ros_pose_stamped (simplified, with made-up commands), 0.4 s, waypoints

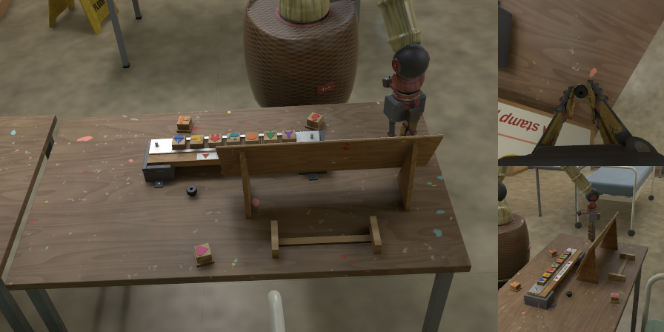R 604 20 57, 0 0 -100, -6 100 0, 27. Base. Camera 1591 -682 1160, -69 20 -70, 34 94 -7
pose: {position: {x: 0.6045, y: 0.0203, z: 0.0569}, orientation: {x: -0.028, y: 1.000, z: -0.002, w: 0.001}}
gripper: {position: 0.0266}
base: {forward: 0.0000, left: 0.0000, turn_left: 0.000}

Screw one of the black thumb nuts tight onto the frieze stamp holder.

pose: {position: {x: 0.5681, y: -0.0384, z: 0.0870}, orientation: {x: -0.376, y: 0.927, z: 0.002, w: -0.004}}
gripper: {position: 0.0140}
base: {forward: -0.0004, left: 0.0006, turn_left: 0.000}
